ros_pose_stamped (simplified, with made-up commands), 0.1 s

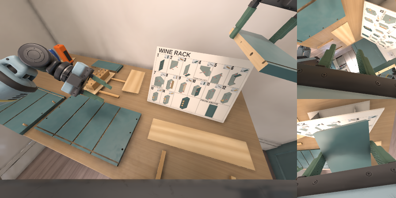R 558 -322 359, 3 16 -99, -27 -95 -16, 99. L 481 172 191, -13 -78 -61, 60 -55 58, 50. Base. Head 0 50. Camera 214 0 475, 64 0 -77, 0 -100 0
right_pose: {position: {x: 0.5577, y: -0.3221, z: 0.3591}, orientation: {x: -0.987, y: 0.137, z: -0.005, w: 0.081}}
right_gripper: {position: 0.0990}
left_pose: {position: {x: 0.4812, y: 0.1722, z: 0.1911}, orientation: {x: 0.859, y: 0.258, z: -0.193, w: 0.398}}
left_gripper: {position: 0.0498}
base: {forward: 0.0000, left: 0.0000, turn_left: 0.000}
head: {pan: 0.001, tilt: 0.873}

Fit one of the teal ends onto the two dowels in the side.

right_pose: {position: {x: 0.5476, y: -0.2684, z: 0.3597}, orientation: {x: -0.986, y: 0.125, z: -0.003, w: 0.107}}
right_gripper: {position: 0.0799}
left_pose: {position: {x: 0.4754, y: 0.1519, z: 0.1982}, orientation: {x: 0.868, y: 0.164, z: -0.152, w: 0.444}}
base: {forward: 0.0000, left: 0.0001, turn_left: 0.000}
